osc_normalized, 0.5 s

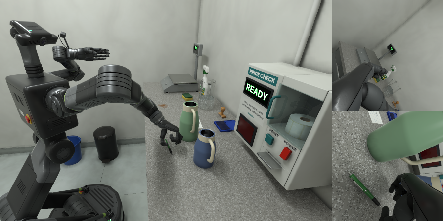R 299 -558 35, -32 -34 -88, 78 -63 -5, 20, tips 16 22 106, 17 72 108, 6 44 74, -10 40 66, -21 39 59. L 354 -4 425, 40 -92 -4, -91 -40 5, 96, tips 15 12 123, 21 -106 124, 4 -106 125, -13 -107 122, -28 -104 102. Camera -232 -931 559, 71 54 -45, 61 -79 0

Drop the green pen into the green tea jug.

[0.126, 0.162, 0.140, -0.375, 0.262, 0.023, 0.58, 0.000, 0.000, 0.000, 0.000, 0.000, 0.000, 0.000, 0.000, 0.000, 0.000, 0.000, 0.000, 0.000, 0.000, 0.000, 0.003, 0.002, -0.001, 0.000, 0.000, 0.000, -1.00, 0.000, 0.000, 0.000, 0.000, 0.000, 0.000, 0.000, 0.000, 0.000, 0.000, 0.000, 0.000, 0.000, 0.000, 0.000]
